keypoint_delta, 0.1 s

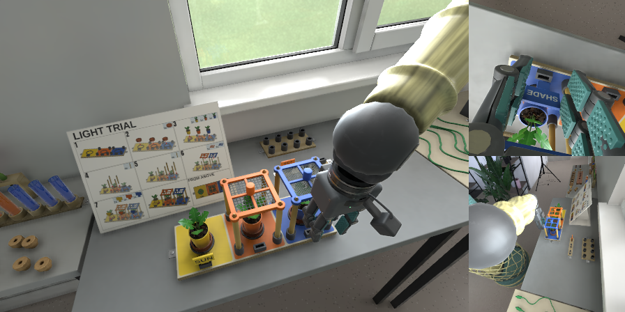R 145 405 248, -3 99 13, -97 1 -24, 43. Base. Camera 517, -5 66 75, 100 8 0

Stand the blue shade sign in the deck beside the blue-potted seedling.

R499520507493500500502499502 B500500500
